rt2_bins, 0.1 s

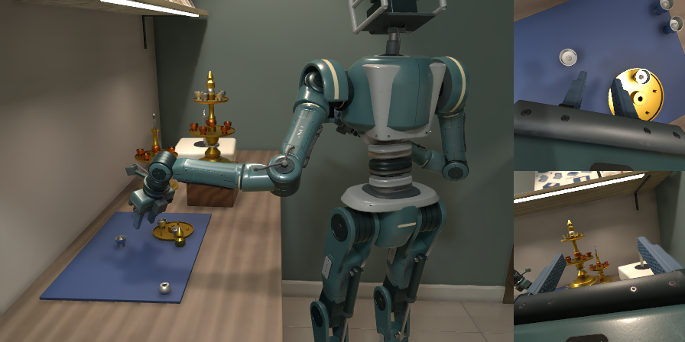R 305 75 306, 46 81 38, 87 -50 1, 110. L 71 733 73, 43 25 -87, 52 -85 1, 38. Base. Camera -1060 800 577, 90 -32 -31, -33 -94 0

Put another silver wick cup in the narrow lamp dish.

0 128 128 128 128 128 128 0 129 142 128 128 128 118 166 128 128 128
